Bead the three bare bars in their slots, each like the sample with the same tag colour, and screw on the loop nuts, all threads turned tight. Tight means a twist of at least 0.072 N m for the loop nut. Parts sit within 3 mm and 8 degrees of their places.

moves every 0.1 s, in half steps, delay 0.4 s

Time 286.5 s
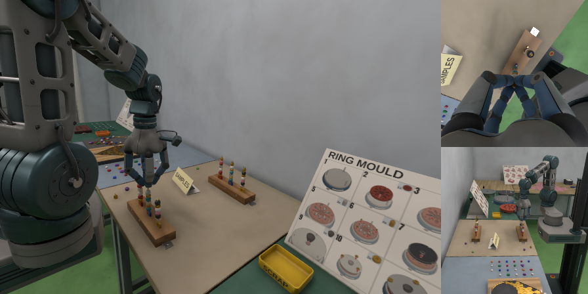C518 R457573389500600500410500457009t500486657i513500657m500513657r486500657e441472329

R500502498500430500500i492499496r508499496
R500502498500416500500i492499496r508499496
R500502498500422500500i492499496r508499497
R500506500500450500500i492499496r507499497
R500510500i492499496r507499497
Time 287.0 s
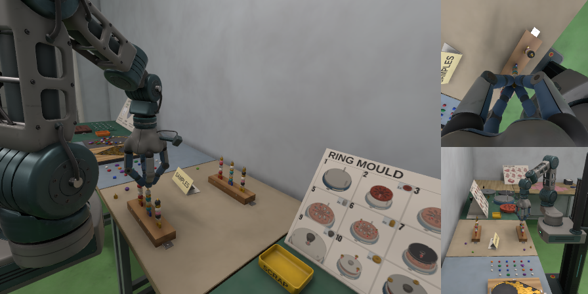C518 R457573389500600500414500449009t500486657i513500657m500513657r486500657e442472329

R500512500i492499496r508499496
R500512500i492499496r508499496
Ri492499496r508499496
Ri492499496r508499496
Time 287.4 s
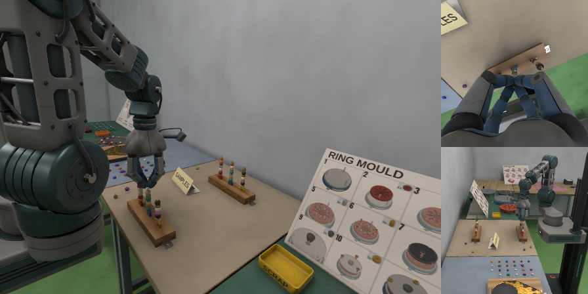C518 R457574389500600500451500413009t500486657i513500657m500513657r486500657e443472329

Ri492499496r507499496
Ri492499496r507499496
R500500502500502500500t500505498i490498495m500491496r509498496
R500500502500518500500t500508497i487498493m500488494r513498494
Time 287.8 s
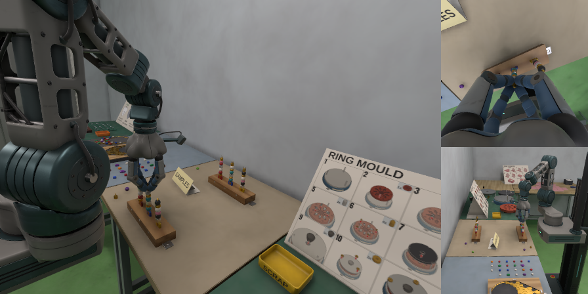C518 R457576389500600500452500412009t500486657i514500657m500513657r486500657e444472330

R500500502500542500500t500508496i486498492m500487493r513498493e490500502
R500500500502574500500i486498493r513498493
R500500500502602500500i486498493r513498493
R500500502500614500500i486498493r513498493
R500500502498618500500i486498492r513498493
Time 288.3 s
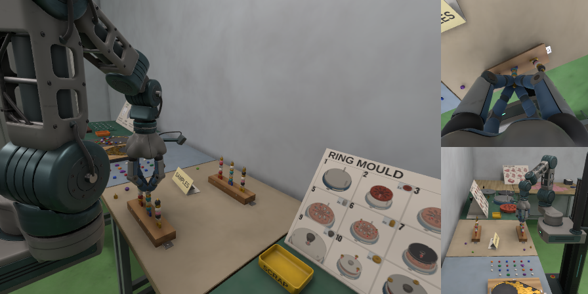C518 R458576389500600500444500417008t500486657i513500657m500513657r487500657e443472330

R500500500500618500500i486498492r513498493
R500500500500618500500i486498492r513498493e502500498
R500500500500618500500i486498493r513498494
R502500502500618500500i486498493r513498493
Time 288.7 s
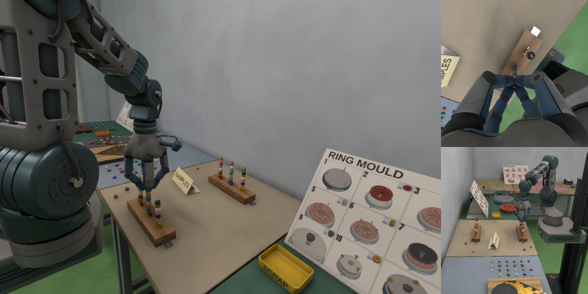C518 R457576389500600500403500477008t500486657i513500657m500513657r487500657e442472330

R500500500500618500500i486498493r513498493
R500500500500618500500i486498492r513498493e506498500
R500500500500618502500i486498492r513498493
R500500500500618502500i486498493r513498493
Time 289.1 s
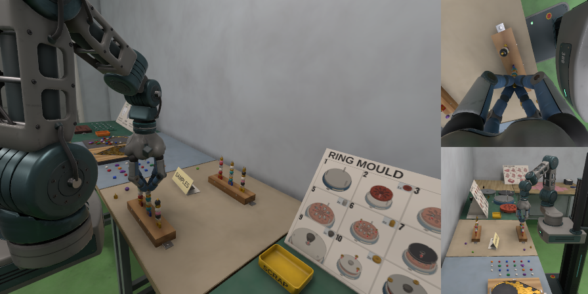C518 R457576389500600500414500550008t500486657i513500657m500513657r487500657e442472330

R500500500500618500500i486498492r513498493
R500500500500616500500i486498493r513498493e502500500
R500500500500616500500i486498493r513498493
R500500500500618500500i486498493r513498493
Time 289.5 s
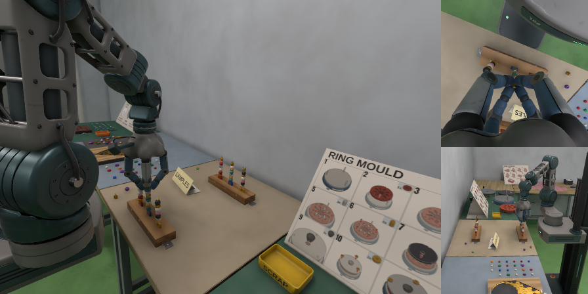C518 R458576389500600500483500599008t500486657i513500657m500513657r487500657e442472330

R500498500500618500500i486498493r513498493e504500498
R500500500500618500500i486498492r513498493
R500500500500618500500i486498492r513498493
R498498500502618500500i486498493r513498493e500500500
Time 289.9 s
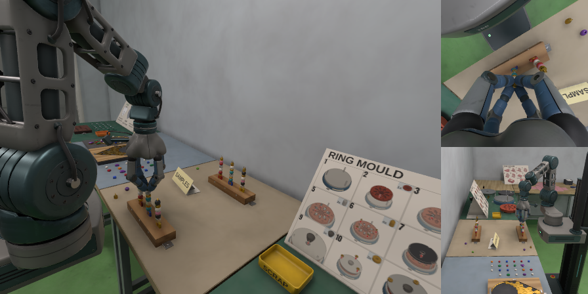C518 R458576389500600500572500570008t500486657i513500657m500513657r487500657e441472330

R500500500502618500500i486498493r513498493
R500500500500616500500i486498493r513498493
R498498500500618500500i486498493r513498493
R500500502500618500500i486498492r513498493
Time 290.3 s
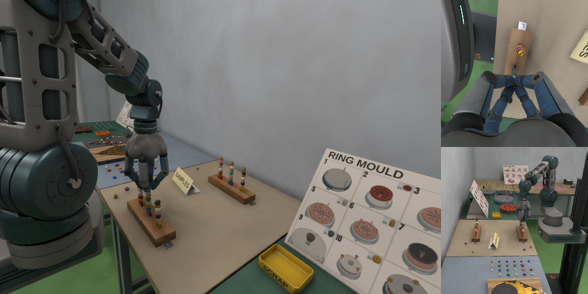C518 R458576389500600500600500500008t500486657i513500657m500513657r487500657e441472330

R500500502500618500500i486498492r513498493
R500500500500610500500t500507497i486498492r514498493
R500498502502570500500i486498492r514498493
Ri486498492r514498492
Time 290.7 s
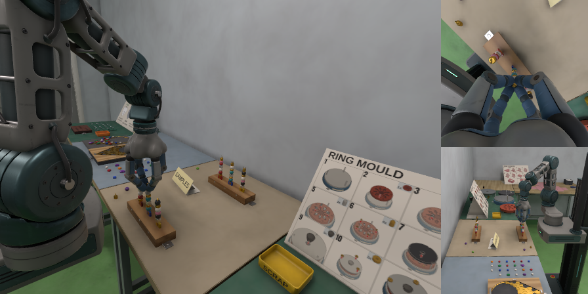C518 R458576389500600500556500417008t500486657i513500658m500513657r487500657e440473330

R500500502i486498492r514498492
Ri486498492r514498492
R500500502500500500500t500505497i489498494m500490495r510498495
Rt500502499i496499498m500497498r503499498
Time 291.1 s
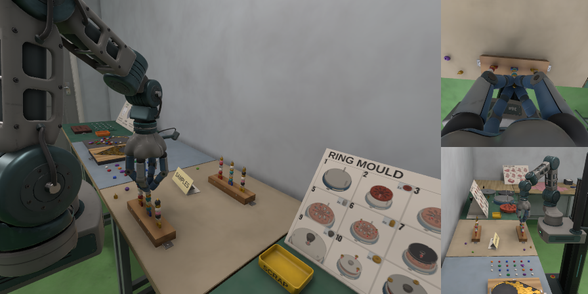C518 R458576389500600500498500400008t500486657i513500657m500513657r487500657e439473330

R500500502500496500500t500499500i501500500m500501500r499500500
R500502502500492500500t500497500i503500500m500503500r497500500
R500504502500482500500t500496500i503500500m500503500r497500500
R500504502500444500500t500497500
R500502500500404500500t500499500
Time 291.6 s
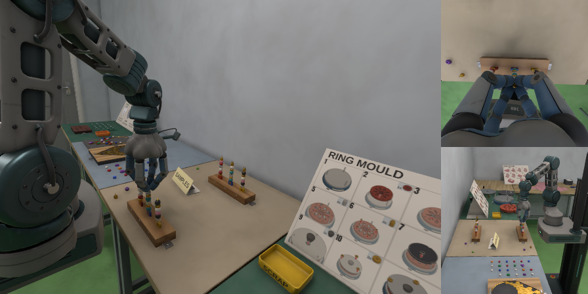C518 R458576389500600500495500400008t500486657i513500657m500514657r486500657e439473330

R500500500500384500500
R500500500500380500500
R500500500500378500500i502500500r499500500
R500500500500380500500t500499501m500501500
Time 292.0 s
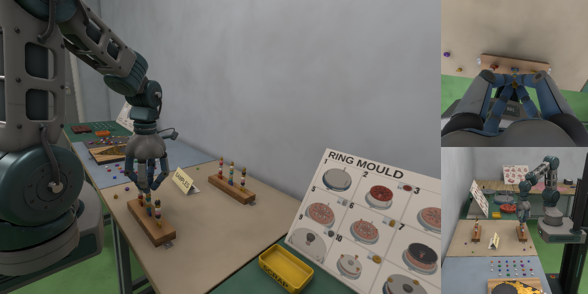C518 R457577389500600500515500401016t500483657i517500658m500517657r483500657e440473331

R500500500500380500500r499500500
R500500500500380498500
R500500500500380498500
R500500500500380500500
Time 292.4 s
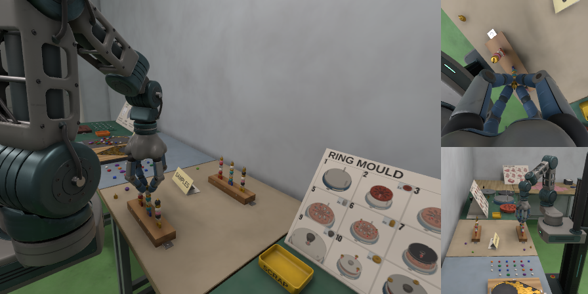C518 R457577389500600500586501448016t500483657i517500658m500517657r483500658e443472330

R500500500498380500500
R500500500500380500500e500500502
R500500500500380500500
R498498498500380498500
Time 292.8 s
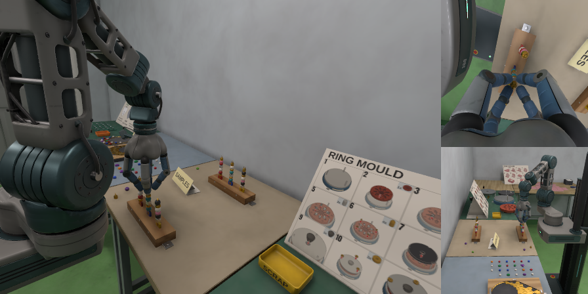C518 R457576389500600501594500534018t500481658i519500658m500518657r482500658e445472330

R500500502500378498500e498500500
R500500502500380500500
R500500498500380500500
R502500500500380500500e498500500
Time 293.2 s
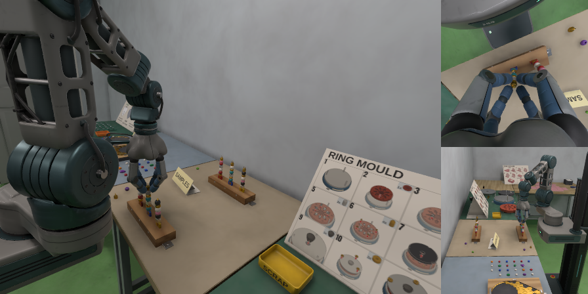C518 R457576389499600500523500597018t500481658i519500658m500518657r482500658e446472330

R500500500500380498500
R498500498500380498500
R500500502500380500500e496500502
R502500502500380500500
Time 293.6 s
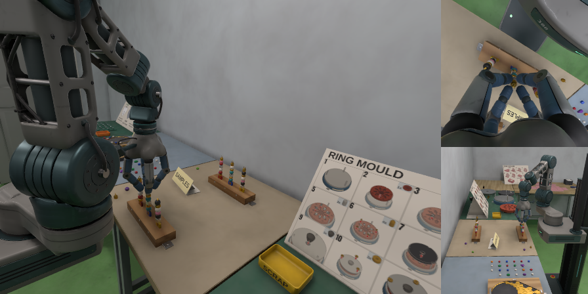C518 R457576389499600500448499585018t500481658i519500658m500518657r482500658e446472330

R498498498500380498500
R500500500500380500500e498500498
R500502500500380500500
R498500498502388500500
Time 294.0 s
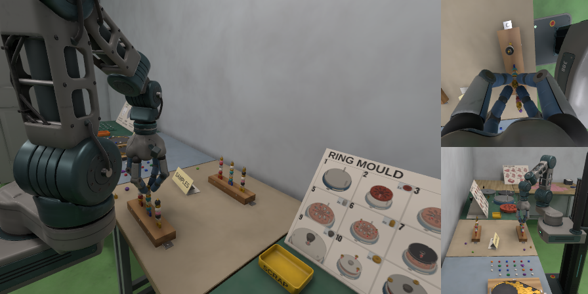C518 R458577390499600500401499513018t500481658i519500658m500518657r482500658e446472330

R502500502502428500500
R502500502500472500500
hold
hold
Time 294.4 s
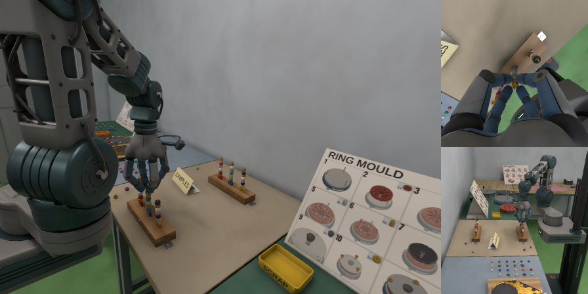C518 R457577389500600500427499431018t500481658i519500658m500518657r482500658e445472330

R500500500500502500500t500506500i494500500m500496500r505500500
hold
R500500498500502500500t500506500m500496500r505500500
R500500500500504500500t500506499i499500499m500501500r505500500
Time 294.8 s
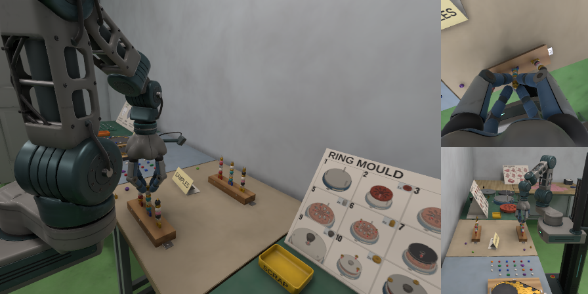C518 R457576389500600500453500412018t500481658i519500658m500518657r482500658e446472330

R500500500500504500500t500502499i497500499m500499500r501500500
R500500500500512500500t500504497i492500496m500493497r506500497
R500500498500552500500t500507496i486500494m500487494r510500494
R500500500500596500500i488500494m500489494
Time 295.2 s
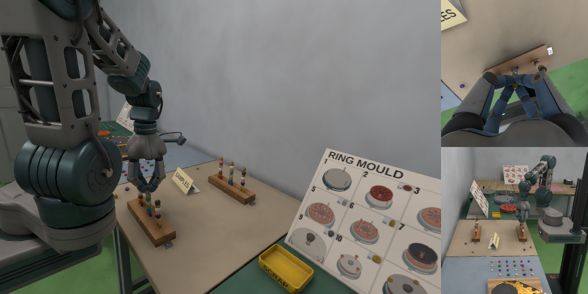C518 R458576389500600500452500412010t500487658i515500659m500516658r486500658e446472330

R500500500500616500500i488500494r510500494e490498506
R498500500500620500500t500508496i487500493m500489494r511500494
R498500500500620500500t500509495i485500492m500487493r512500493
R498500502500620502500r513500493
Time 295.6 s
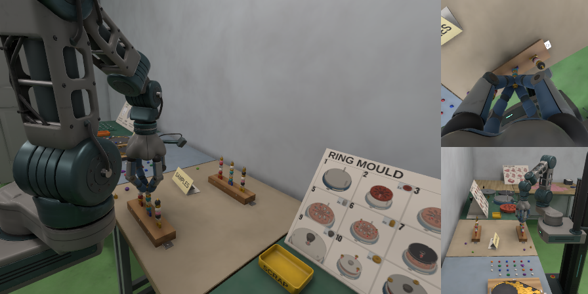C518 R458576389500600500430500428008t500488657i514500658m500515657r487500658e446472329

R498498502500620502500
R498498502500620500500e486504501
R498500502500620500500
R496498502500620500500
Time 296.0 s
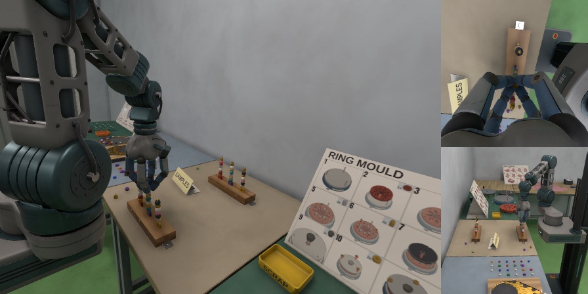C518 R458577389500600500400500508008t500488657i514500658m500515657r487500657e444472330

R498498504500618502500
R498498504502618502500
R498498504502620500500e504498498
R500500504502620500500
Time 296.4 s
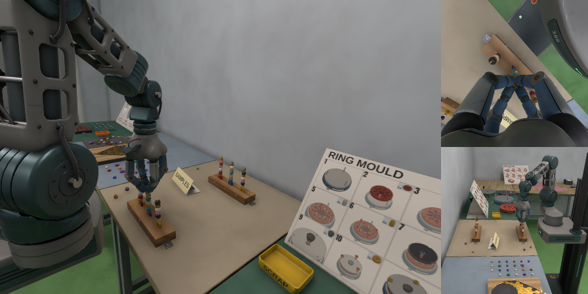C518 R458577389500600500453501588008t500488657i514500658m500514657r487500657e442472331

R500500504500620500500
R500498504500620500500
R500498504502620500500e506498498
R500498504502620500500
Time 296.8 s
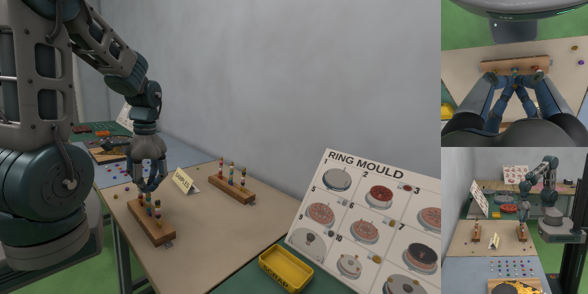C518 R457577389500600500528500596008t500488657i514500658m500514657r487500657e441472331

R502500504500620500500
R500498504500620500500e502502500
R502498502502620500500
R502498502502620500500
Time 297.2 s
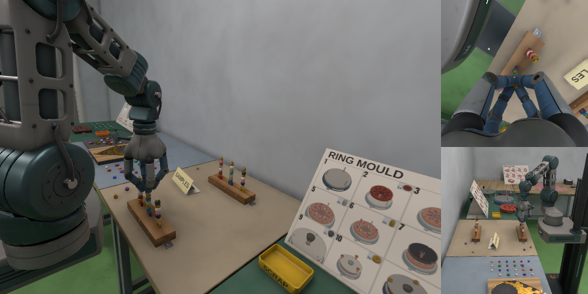C518 R457577389500600500596500528008t500488657i514500658m500514657r487500657e442472331

R502498502500620500500e500498500
R502500502500620500500r514500492
R502498500500620500500
R500498500500612500500
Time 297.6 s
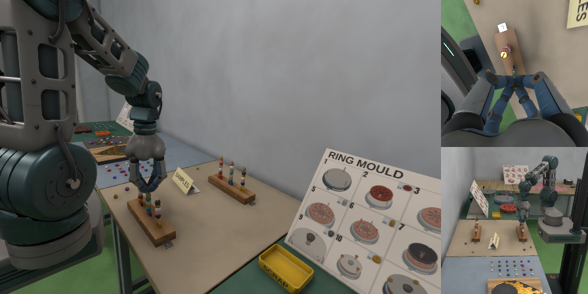C518 R457577389500600500583500444008t500488657i514500658m500515657r487500657e441473330

R500500500500570500500
R500498500500526500500
hold
Rt500507497i488500494m500489495r512500494
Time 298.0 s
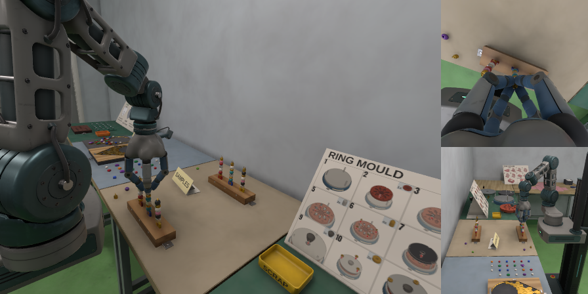C518 R457577389500600500520500402008t500488657i514500658m500515657r487500657e441473331

Rr512500493
Rt500506498i490500495m500491496r510500495
hold
R500498500t500506497
hold
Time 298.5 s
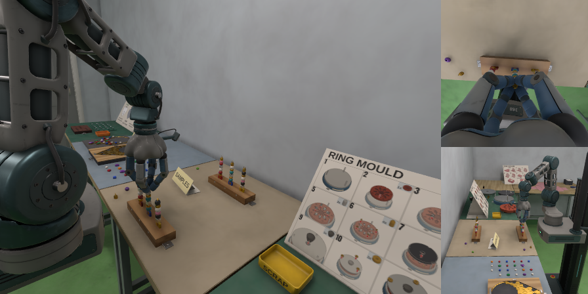C518 R457577389500600500499500400008t500488657i514500658m500515657r487500657e440473331

hold
Rt500503499i495500498m500495498r505500498
R500498500500498500500t500500501i501500500m500499500r500500499
R500498498500494500500t500498500i502500500m500502500r498500500
R500500498500482500500t500496500i504500500m500504500r496500500
R500502498500444500500t500494499i505500499m500505499r495500500
R500502500500404498500t500494499i503500500m500503500r496500500
R500500500500384498500t500497500m500500499r498500500
R500500500498380500500m500499500
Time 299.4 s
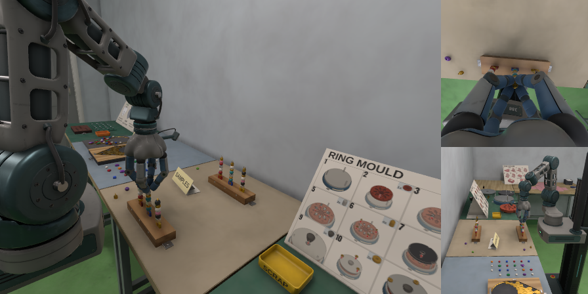C518 R457576389500600500501500400011t500487659i516500658m500516658r485500658e440473330

R500500500498380500500t500501500i499500500
R500500500500380500500
R500500500500380500500
R500500500500380500500
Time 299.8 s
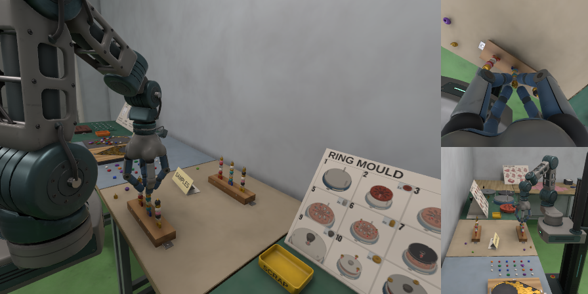C518 R457577389500600500566500425021t500480658i519500658m500520657r481500658e443472330

R500500502500380500500
R500500500500380500500
R500500500498380500500e498500502
R500500500498380500500
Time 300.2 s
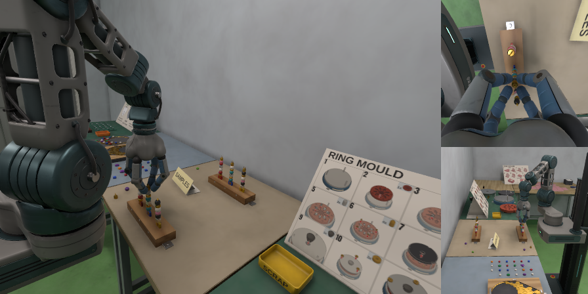C518 R457577389500600500600500493019t500481658i519500658m500519657r481500658e444472330

R498500498500380500500
R502500500500380500500e498498500
R500500500500380498500
R498498500500380498500e496500502
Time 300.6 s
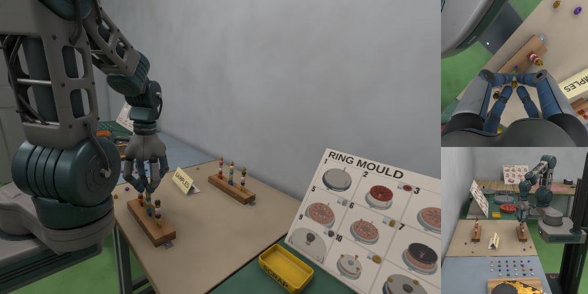C518 R458577389500600500568500573019t500481658i519500658m500519657r481500658e445472330

R502500502500380500500
R500500500500382500500
R500500500500380500500e498500500
R500500500500380500500
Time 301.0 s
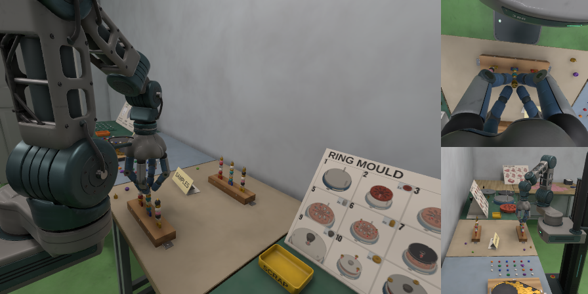C518 R457577389500600500486500599019t500481658i519500658m500519657r481500658e445472330

R498500498500380500500
R500500502500380498500e498500500
R500500500500380498500
R498498498500380500500
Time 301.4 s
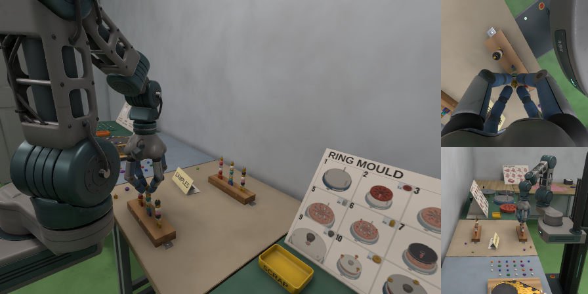C518 R457577389500600500409500542019t500481658i519500658m500519657r481500658e445472330

R502500502500380500500e500500500
R502502502500388500500
R498500498500430500500
R500500500500474500500
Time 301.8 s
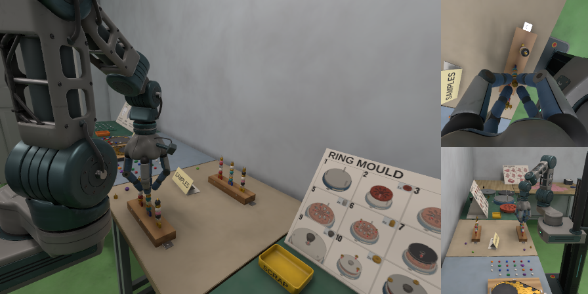C518 R457576389500600500406500467019t500481658i519500658m500519657r481500658e445472330

hold
hold
Rt500505500i494500499m500495500r505500500
R500500500500502500500
